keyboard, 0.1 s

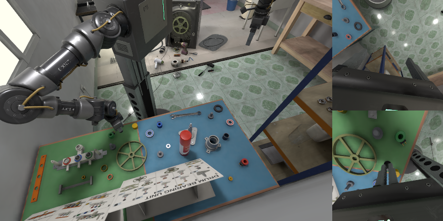R -314 741 420, -1 100 0, -62 -1 79, 7. L 444 467 820, 0 100 0, 50 0 87, 110. Base. Camera 852, -5 81 59, 100 6 0

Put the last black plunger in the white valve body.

R> a25 r1 s10 q1 x7
